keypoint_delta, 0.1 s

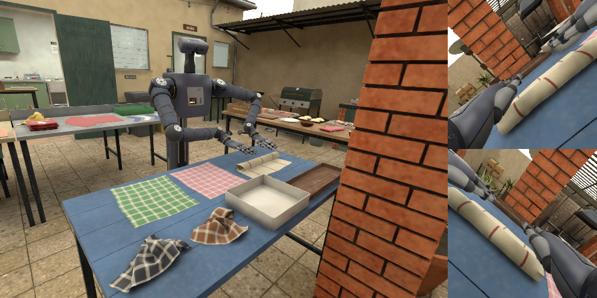R 132 485 1257, 35 90 -24, 74 -43 -52, 29, tips 55 104 74, 27 144 97, 4 154 102, -18 145 98, -40 123 85. L 279 492 1391, 25 90 -35, -52 43 74, 28, tips 55 -104 75, 26 -140 101, 4 -153 102, -17 -145 97, -39 -121 88. Base. Camera 529, 1 32 95, 100 -4 0

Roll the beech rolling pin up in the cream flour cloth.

R501526522503500497509492494t502499500i500500500m500500500r500500500l500500500 L490521517502499495504492489i501497496r500501501l500498497 B500500500
